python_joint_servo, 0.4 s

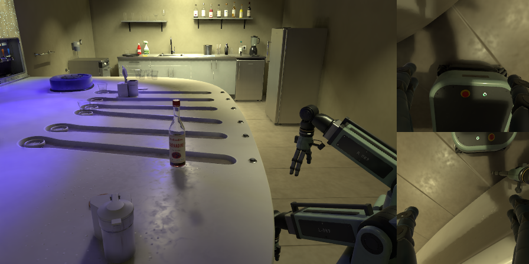R joints 0 115 9 0 -115 -90, 440 -170 896, 0 0 -100, 0 100 0, 126, tips 0 -75 146, 12 74 147, -12 74 147. L joints -14 62 22 0 -62 104, 428 73 509, 0 0 -100, 0 -100 0, 126, tips 0 75 145, 12 -74 147, -12 -74 147. Torso joints 452. Camera -15 989 1477, 64 -69 -34, -73 -68 0
right.servo_j([0.000, 1.999, 0.009, 0.000, -1.999, -1.571])
right.gripper.move(0.126)
right.move_thumb(0.000, -0.075, 0.146)
right.move_index(0.012, 0.074, 0.147)
right.move_middle(-0.012, 0.074, 0.147)
left.servo_j([-0.250, 1.082, 0.022, 0.000, -1.082, 1.821])
left.gripper.move(0.126)
left.move_thumb(0.000, 0.075, 0.145)
left.move_index(0.012, -0.074, 0.147)
left.move_middle(-0.012, -0.074, 0.147)
torso.move(0.452)

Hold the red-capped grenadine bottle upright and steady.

right.servo_j([0.000, 2.000, 0.009, 0.000, -2.000, -1.571])
left.servo_j([-0.297, 1.084, 0.021, -0.004, -1.071, 1.799])
left.gripper.move(0.108)
left.move_thumb(0.000, 0.063, 0.145)
left.move_index(0.012, -0.062, 0.147)
left.move_middle(-0.012, -0.062, 0.147)
